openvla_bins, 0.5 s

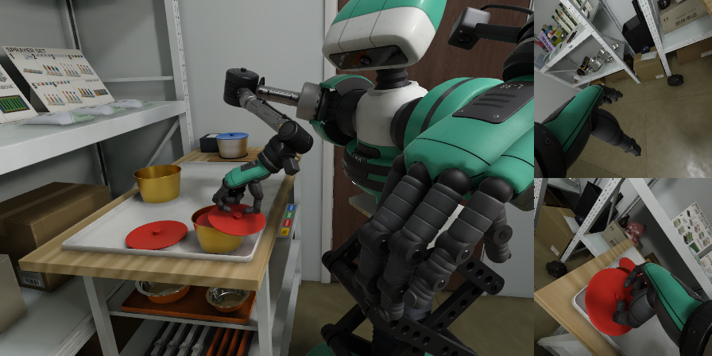R -70 83 760, -15 89 43, -99 -11 -13, 16, tips 17 25 106, 17 68 108, 6 44 74, -10 40 66, -21 39 60. L 128 64 247, 4 95 32, 96 -13 26, 96, tips 15 12 123, 21 -106 124, 4 -106 125, -13 -107 122, -28 -104 102. Base. Camera 414, -4 -95 -32

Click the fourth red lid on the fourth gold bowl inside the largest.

127 136 132 128 128 128 30 127 126 128 129 122 128 128 128 128 128 128 128 128 128 128 128 128 128 128 128 128 255 128 128 128 128 128 128 128 128 128 128 128 128 128 128 128 128 128 128
